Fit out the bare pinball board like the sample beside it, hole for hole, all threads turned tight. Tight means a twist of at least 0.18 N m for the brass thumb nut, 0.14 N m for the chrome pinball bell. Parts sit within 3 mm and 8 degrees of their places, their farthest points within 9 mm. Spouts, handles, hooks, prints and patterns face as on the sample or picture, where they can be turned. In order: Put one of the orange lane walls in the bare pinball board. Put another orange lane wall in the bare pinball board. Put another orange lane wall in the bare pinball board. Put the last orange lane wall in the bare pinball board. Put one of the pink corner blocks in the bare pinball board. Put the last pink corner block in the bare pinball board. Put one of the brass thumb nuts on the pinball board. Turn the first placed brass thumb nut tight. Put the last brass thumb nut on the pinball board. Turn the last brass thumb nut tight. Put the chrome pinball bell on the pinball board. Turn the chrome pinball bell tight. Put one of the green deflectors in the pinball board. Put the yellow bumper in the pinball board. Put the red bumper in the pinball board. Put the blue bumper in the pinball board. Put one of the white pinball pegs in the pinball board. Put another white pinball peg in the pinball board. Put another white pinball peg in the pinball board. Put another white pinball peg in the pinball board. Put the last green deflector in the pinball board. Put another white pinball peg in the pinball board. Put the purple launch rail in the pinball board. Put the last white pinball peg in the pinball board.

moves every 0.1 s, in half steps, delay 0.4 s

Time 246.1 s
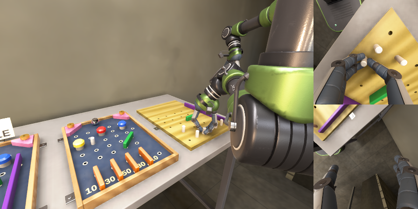C521 R601538459500600500496500600126t500425646i512574647m488574647e623452399 L543580383500600500405500530002t500510645i512490647m488491647e536528295

L459430488
L429448482
L403468478498500499500
L384484474500500497500
L378492472
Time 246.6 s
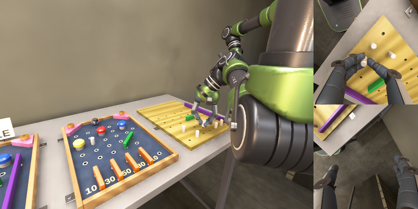C521 R601538459500600500496500600126t500425646i512574647m488574647e623452399 L541569383500600500405500530002t500509645i512490647m488491647e536528295

L376498471
L376500471500500500500
L376500471
L374498470500500500500
L373500471
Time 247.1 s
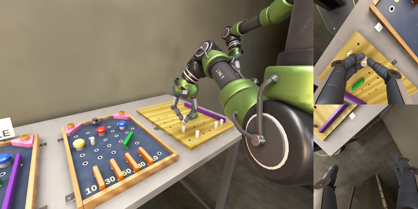C521 R601538459500600500496500600126t500425646i512574647m488574647e623452399 L518563378502600500405502530002t500510645i512490647m488491647e539528289

L373500471500500500500
L375500473
L375498473500500500500
L375498473498500499500
L376500474
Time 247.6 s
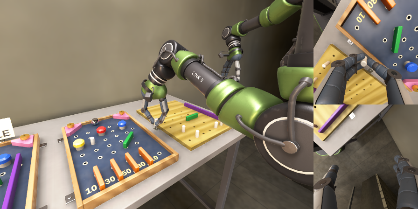C521 R601538459500600500496500600126t500425646i512574647m488574647e623452399 L490563372504600500405504530002t500510645i512490647m488491647e546528292

L386510474
L401522477
L432540481
L461550489500500500500
L485546494
